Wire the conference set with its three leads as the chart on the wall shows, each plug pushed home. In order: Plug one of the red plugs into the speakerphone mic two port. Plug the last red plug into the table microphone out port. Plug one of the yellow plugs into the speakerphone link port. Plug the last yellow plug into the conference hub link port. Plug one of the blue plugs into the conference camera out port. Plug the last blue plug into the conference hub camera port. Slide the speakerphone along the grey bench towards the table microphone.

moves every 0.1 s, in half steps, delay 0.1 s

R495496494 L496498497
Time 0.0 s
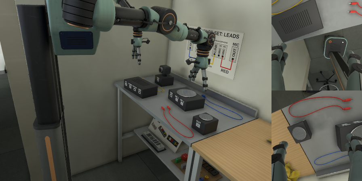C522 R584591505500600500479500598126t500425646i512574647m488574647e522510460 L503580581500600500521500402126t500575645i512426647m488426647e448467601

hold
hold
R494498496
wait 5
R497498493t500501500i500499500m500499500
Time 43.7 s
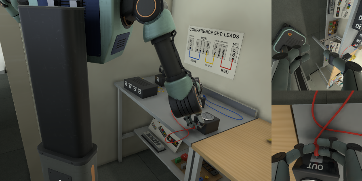C522 R580641476521597485449524583004t500488630i512508631m488510631e543572407 L401605549557581492579448533030t500524646i512477647m488477647e340489522

R501496502485502492500
R504498498529500515500
R506498495553498528500
R506498493560498534500
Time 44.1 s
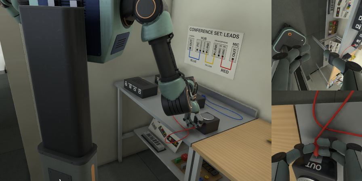C522 R580641476521596484450525583004t500488630i512508631m488510631e538575414 L401605550558581492579448533030t500524646i512477647m488477647e340490522

R505498496563500535500
R501498497558500534500
R500498500552500531500
R500500500548500526500
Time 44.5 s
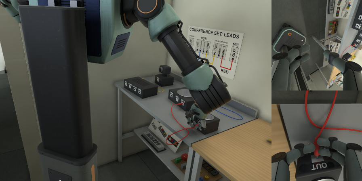C522 R579641477497597526449477583004t500488630i512508631m488510631e556558393 L402604549558581492579448533030t500524646i512477647m488477647e340490522

R502498499530502517500
R501498497494500496500
R502498499466500480500
R503498501455500475500i500487491m500486492
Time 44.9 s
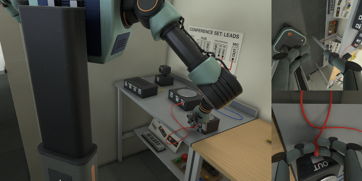C522 R579641477492593535450466580004t500488630i512509631m488510631e560551388 L401604549557581492579448533030t500524646i512477647m488477647e340489522

R503500501448500469500
R504500500442502466500
R504498500439502465500
R504498500437502465500
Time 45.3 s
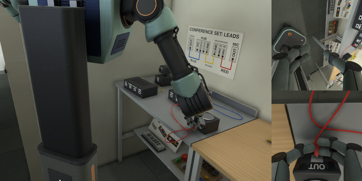C522 R580641476515599497448510585004t500488630i512509632m488510631e548567401 L401604549558581492579448533030t500524646i512477647m488477647e340489522

R503498501443502469500
R503498501482500491500
R504498498529500515500
R508498494553500528500
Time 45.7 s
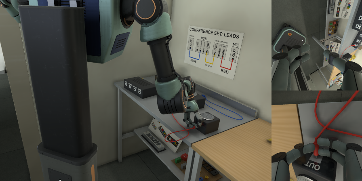C522 R580641476526593475451535580004t500488631i512509631m488510631e535577419 L401605550558581492579448533030t500524646i512477647m488477647e340490522

R506498495560498534500
R505498496561498535500
R504498498557500533500
R502500499552502531500
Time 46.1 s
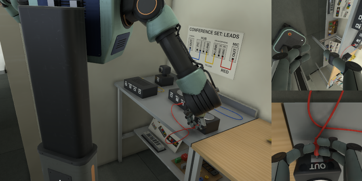C522 R580641477503598517447487584004t500488630i512509631m488510632e552563397 L401604549558581492579448533030t500524646i512477647m488477647e340490522

R502500499547502529500
R504498498530502517500
R504498498494500496500
R502500499467500482500
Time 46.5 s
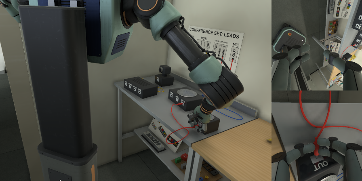C522 R579641477489591541452459578004t500488630i512509631m488510632e561550388 L401604549558581492579448533030t500524646i512477647m488477647e340489522

R503500501454500473500
R503500501445500468500
R504498500460502477500
hold
